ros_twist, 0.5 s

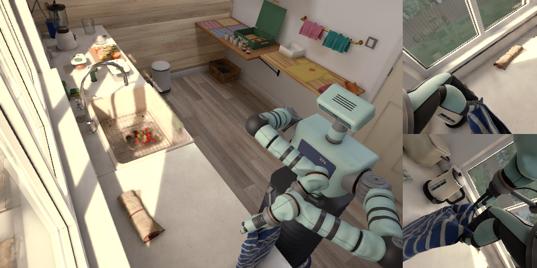R 390 92 1197, 18 -25 -95, 98 5 17, 1, tips 13 29 105, 17 42 105, 4 43 106. L 521 93 1198, -7 -29 -96, -100 6 6, 0, tips 12 -29 105, 17 -39 104, 4 -39 104. Base. Camera 938 397 2063, -41 -62 -67, -86 51 6

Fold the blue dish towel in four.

right_twist: {linear: {x: -0.001, y: -0.074, z: -0.069}, angular: {x: 0.13, y: -0.01, z: 0.00}}
right_gripper: {position: 0.000}
right_thumb: {thumb_x: 0.000, thumb_y: 0.000, thumb_z: 0.000}
right_index: {index_x: 0.000, index_y: 0.000, index_z: 0.000}
right_middle: {middle_x: 0.000, middle_y: 0.000, middle_z: 0.000}
left_twist: {linear: {x: -0.001, y: -0.075, z: -0.068}, angular: {x: 0.13, y: -0.01, z: 0.00}}
left_gripper: {position: 0.000}
left_thumb: {thumb_x: 0.000, thumb_y: 0.000, thumb_z: 0.000}
left_index: {index_x: 0.000, index_y: 0.000, index_z: 0.000}
left_middle: {middle_x: 0.000, middle_y: 0.000, middle_z: 0.000}
cmd_vel: {linear: {x: 0.000, y: 0.000}, angular: {z: 0.000}}
